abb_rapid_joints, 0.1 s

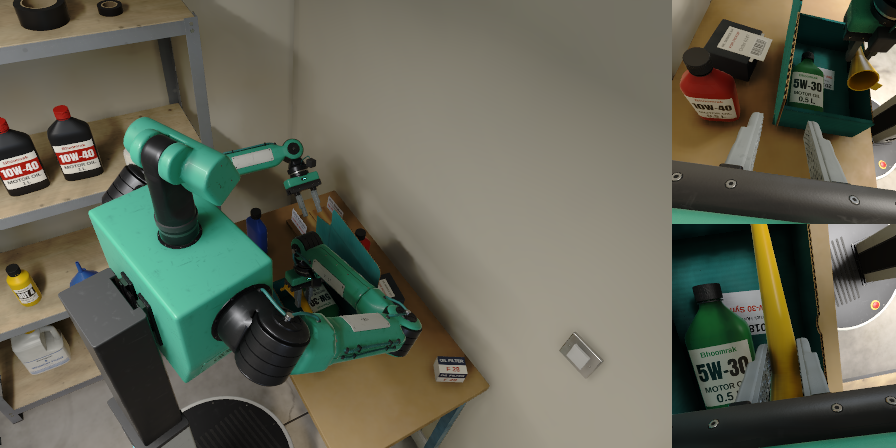R joints 56 11 -92 96 -115 95 9, 401 26 139, -17 -16 -97, -97 22 14, 25. L joints 40 39 -39 79 101 -87 -82, 603 222 252, -18 -75 -64, -97 23 1, 40. Torso joints 848. Base. Camera -199 -615 1406, 51 46 -72, 73 -68 8
T_ROB_R: MoveAbsJ [55.7,11.2,-92.1,96.0,-115.1,95.2,8.9], vmax, fine, tool0;
T_ROB_R: g_MoveTo 24.6;
T_ROB_L: MoveAbsJ [40.0,39.3,-39.3,78.7,101.3,-87.0,-81.9], vmax, fine, tool0;
T_ROB_L: g_MoveTo 40.4;
Set_torso [847.8];
Set_base [0.0,0.0,0.0];

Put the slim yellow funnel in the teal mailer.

T_ROB_R: MoveAbsJ [54.3,7.9,-90.8,91.7,-115.2,94.6,14.8], vmax, fine, tool0;
T_ROB_R: g_MoveTo 0.3;
Set_base [-0.1,0.0,0.0];
